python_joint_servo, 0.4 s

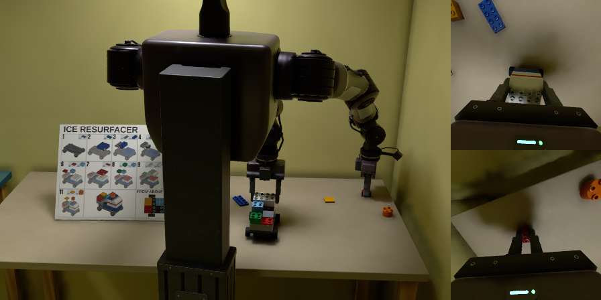R joints 74 24 -128 27 -52 30 23, 599 -395 19, 0 0 -100, -100 7 0, 15. L joints 81 -6 -112 90 -69 -9 10, 332 -89 86, 0 0 -100, 7 -100 0, 63. Torso joints 811. Base. Camera -1221 -322 852, 91 21 -36, 22 -97 0
right.servo_j([1.284, 0.416, -2.238, 0.466, -0.900, 0.517, 0.397])
right.gripper.move(0.015)
left.servo_j([1.409, -0.103, -1.957, 1.566, -1.202, -0.165, 0.171])
left.gripper.move(0.063)
torso.move(0.811)
base.move(0.000, 0.000, 0.000)

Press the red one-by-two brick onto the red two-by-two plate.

right.servo_j([1.284, 0.417, -2.236, 0.467, -0.900, 0.515, 0.397])
right.gripper.move(0.000)
left.servo_j([1.411, -0.102, -1.954, 1.568, -1.205, -0.161, 0.171])
left.gripper.move(0.050)
